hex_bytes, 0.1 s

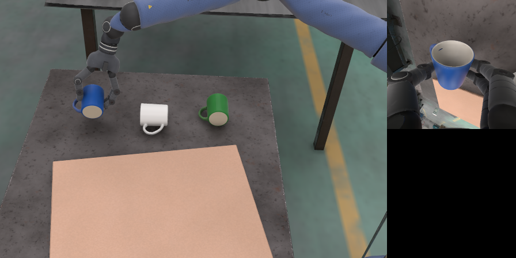R -301 1176 1414, -29 89 -35, 93 35 13, 70, tips 0 -46 177, 15 46 178, -15 45 178. Camera 1271, 3 68 73, 100 -4 0

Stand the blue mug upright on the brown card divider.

77B7DC7E282E86E73EA32800800800800800800800800800
